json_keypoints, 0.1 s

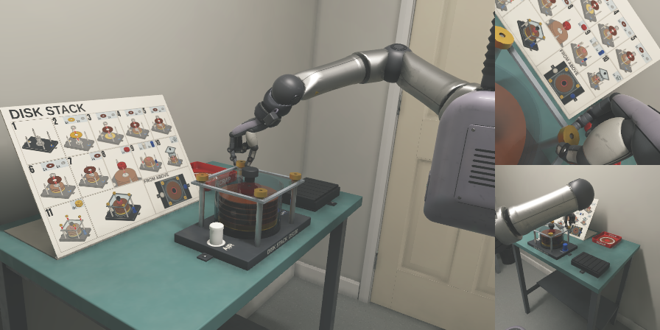R 545 -39 136, 0 1 -100, 99 15 0, 10, tips 13 24 104, 12 55 105, 6 37 59, -8 34 53. Base. Camera 33 727 388, 52 -81 -27, -83 -55 5
{"arm": {"points": [545.5, -40.2, 255.9, 530.8, -41.5, 135.9, 560.0, -37.1, 135.9], "thumb": [13.5, 24.0, 104.0], "index": [12.4, 55.0, 105.0], "middle": [5.6, 37.1, 59.2], "ring": [-8.2, 34.2, 52.7]}, "base": [0.0, 0.0, 0.000]}

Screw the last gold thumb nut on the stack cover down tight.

{"arm": {"points": [545.5, -39.7, 256.2, 535.4, -38.4, 136.2, 555.4, -38.8, 136.2], "thumb": [14.5, 46.8, 95.0], "index": [17.5, 30.6, 94.8], "middle": [5.5, 37.1, 56.8], "ring": [-8.2, 34.2, 51.2]}, "base": [0.0, 0.2, 0.000]}
